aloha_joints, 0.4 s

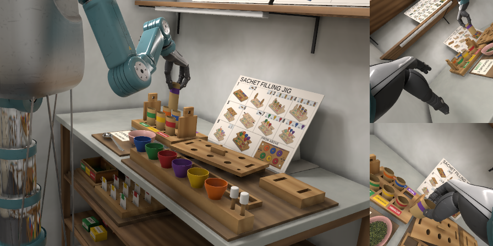R joints -12 26 15 132 10 -92 42, 343 -406 245, 4 6 -100, 77 -64 -1, 16, tips 15 31 124, 21 62 125, 4 63 125. L joints 17 32 -28 98 81 -41 -50, 464 101 231, 27 -44 -86, -45 73 -51, 96, tips 15 12 123, 21 -106 124, 4 -106 125. Torso joints 522. Base. Camera -1029 -821 495, 93 25 -26, 28 -96 7
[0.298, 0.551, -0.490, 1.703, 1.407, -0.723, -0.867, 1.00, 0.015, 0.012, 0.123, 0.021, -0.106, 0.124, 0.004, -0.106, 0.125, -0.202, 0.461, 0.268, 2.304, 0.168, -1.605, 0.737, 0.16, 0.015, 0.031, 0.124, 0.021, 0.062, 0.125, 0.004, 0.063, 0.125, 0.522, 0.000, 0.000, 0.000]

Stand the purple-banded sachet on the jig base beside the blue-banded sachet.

[0.298, 0.551, -0.489, 1.703, 1.409, -0.723, -0.868, 1.00, 0.015, 0.012, 0.123, 0.021, -0.106, 0.124, 0.004, -0.106, 0.125, 0.130, 0.493, 0.141, 1.996, 0.173, -1.579, 0.708, 0.03, 0.016, 0.032, 0.124, 0.021, 0.059, 0.124, 0.004, 0.063, 0.125, 0.522, 0.000, 0.000, 0.000]
